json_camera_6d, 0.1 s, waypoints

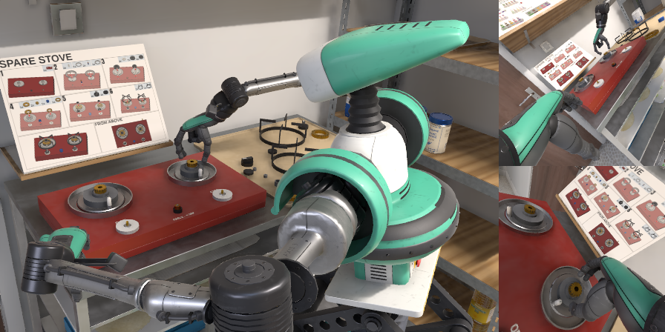R -155 -29 1404, -7 91 41, -93 -21 30, 52, tips 15 14 125, 24 80 126, 6 80 126, -10 39 64, -21 39 58. L -316 192 946, -11 65 75, 11 76 -64, 90, tips 15 6 125, 21 -99 126, 4 -99 125, -12 -100 122, -28 -99 104. Base. Camera 729, 5 -89 -44
{"right": {"position": [-0.155, -0.029, 1.404], "rotation": [-0.354, 0.362, -0.862, -0.932, -0.209, 0.295], "gripper": 0.052, "thumb": [0.015, 0.014, 0.125], "index": [0.024, 0.080, 0.126], "middle": [0.006, 0.080, 0.126], "ring": [-0.010, 0.039, 0.064], "little": [-0.021, 0.039, 0.058]}, "left": {"position": [-0.316, 0.192, 0.946], "rotation": [0.988, -0.012, 0.156, 0.110, 0.762, -0.638], "gripper": 0.090, "thumb": [0.015, 0.006, 0.125], "index": [0.021, -0.099, 0.126], "middle": [0.004, -0.099, 0.125], "ring": [-0.012, -0.100, 0.122], "little": [-0.028, -0.099, 0.104]}, "base": [0.000, 0.000, 0.000]}

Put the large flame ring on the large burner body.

{"right": {"position": [-0.131, -0.039, 1.400], "rotation": [-0.221, 0.386, -0.896, -0.973, -0.152, 0.175], "gripper": 0.082, "thumb": [0.015, -0.003, 0.125], "index": [0.024, 0.097, 0.126], "middle": [0.006, 0.097, 0.126], "ring": [-0.010, 0.039, 0.065], "little": [-0.021, 0.039, 0.059]}, "left": {"position": [-0.315, 0.191, 0.946], "rotation": [0.989, -0.016, 0.147, 0.107, 0.759, -0.643], "gripper": 0.090, "thumb": [0.015, 0.006, 0.125], "index": [0.021, -0.100, 0.126], "middle": [0.004, -0.099, 0.125], "ring": [-0.012, -0.100, 0.122], "little": [-0.028, -0.100, 0.105]}, "base": [0.000, 0.000, 0.000]}
